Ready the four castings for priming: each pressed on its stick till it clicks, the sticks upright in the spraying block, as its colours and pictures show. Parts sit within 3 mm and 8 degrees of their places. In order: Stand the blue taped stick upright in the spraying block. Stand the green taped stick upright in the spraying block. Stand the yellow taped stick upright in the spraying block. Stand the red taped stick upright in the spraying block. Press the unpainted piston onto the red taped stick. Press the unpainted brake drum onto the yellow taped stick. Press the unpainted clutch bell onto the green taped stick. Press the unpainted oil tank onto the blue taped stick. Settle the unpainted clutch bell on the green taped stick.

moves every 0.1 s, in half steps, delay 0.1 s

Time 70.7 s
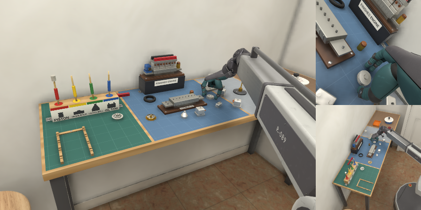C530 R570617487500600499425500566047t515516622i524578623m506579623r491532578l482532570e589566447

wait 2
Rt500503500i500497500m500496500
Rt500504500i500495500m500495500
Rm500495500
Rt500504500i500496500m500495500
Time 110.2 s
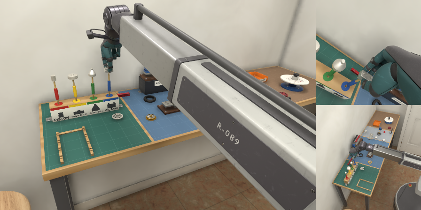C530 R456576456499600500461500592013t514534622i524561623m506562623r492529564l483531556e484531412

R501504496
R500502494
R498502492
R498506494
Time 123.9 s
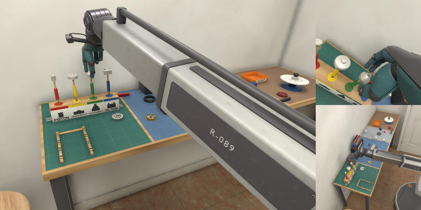C530 R440576447495600502457496590040t515519622i524575623m506575623r492530575l482531566e473532403

R530440489499500498500
R560454477499500496500
R581470471499500496500
R590480466497500497500
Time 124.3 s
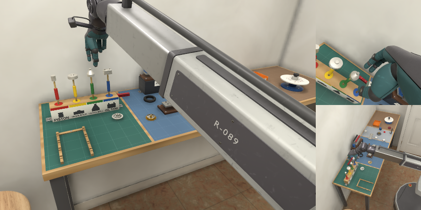C530 R447564444496600502457496590040t515519622i524575623m506575623r491531578l482532570e479522401

R586482467497500497500
R579484471499500496500
R564486478499500496500
R546490485
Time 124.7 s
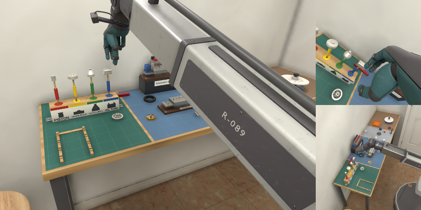C530 R466560437498600501457498590040t515519622i524575623m506575623r491531578l482532570e495519393

R527496492
R512498499498500499500
hold
hold
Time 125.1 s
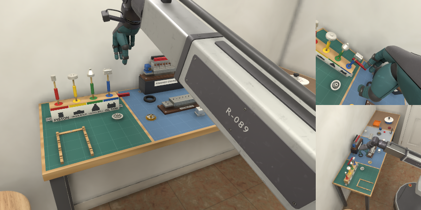C530 R472559434499600500457499590040t515519622i524575623m506575623r491531578l482532570e500518391

R502500501
hold
hold
hold
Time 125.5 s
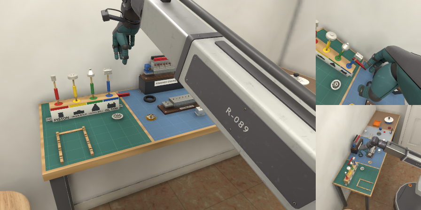C530 R472559434500600500457500590040t515519622i524575623m506575623r491531578l482532570e500517391

hold
hold
hold
hold
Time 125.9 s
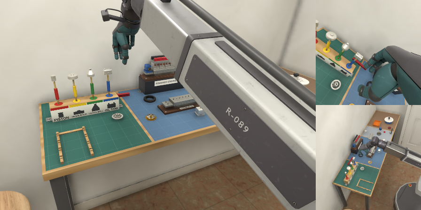C530 R472559434500600500457500590040t515519622i524575623m506575623r491531578l482532570e500517391

done
